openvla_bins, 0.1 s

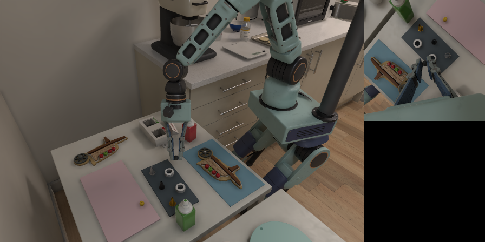R -20 110 863, 0 96 29, -100 0 0, 15. Base. Camera 703, -1 -80 -60

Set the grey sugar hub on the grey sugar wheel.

144 122 140 128 117 120 20 128 128 128
